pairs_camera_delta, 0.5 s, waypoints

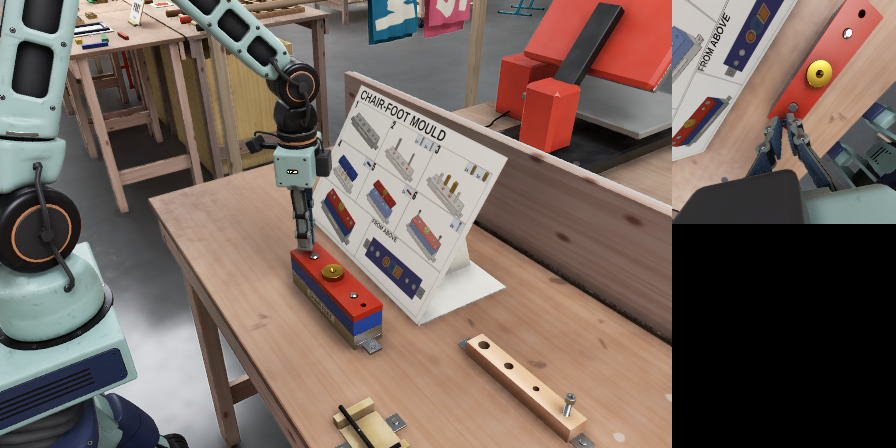R -53 23 961, 4 85 53, -16 53 -83, 10. Base. Camera 1506, -4 -85 -53

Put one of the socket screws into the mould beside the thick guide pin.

position x=+0 y=+2 z=-1 rotation rx=+2.7 ry=+53.7 rz=+32.5 grip=-10 | base forward=+0 left=+0 turn_left=+0.0
